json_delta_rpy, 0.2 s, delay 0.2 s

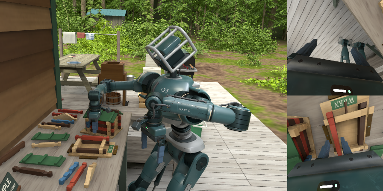R 408 -213 103, 0 0 -100, 50 86 0, 35. L 362 357 238, 0 0 -100, 0 -100 0, 110. Base. Camera 810 1085 722, -46 -84 -29, -88 47 4

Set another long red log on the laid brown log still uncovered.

{"base": {"forward": -2.1, "left": -3.9, "turn_left": 1.3}}
